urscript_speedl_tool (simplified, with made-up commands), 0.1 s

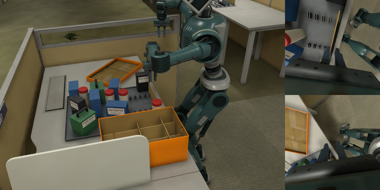R 110 630 1790, -1 100 0, 100 1 -5, 26. L 32 764 1393, 0 100 1, 98 0 21, 17. Base. Camera 949, -2 53 85, 100 4 0

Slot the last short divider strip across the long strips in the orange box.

right: speedl(in_tool([0.000, 0.000, 0.000, 0.00, 0.00, 0.00]), a=5)
right: rq_move(195)
left: speedl(in_tool([-0.002, 0.002, 0.109, 0.00, 0.00, 0.00]), a=5)
left: rq_move(216)
set_base([0.000, 0.000, 0.00])
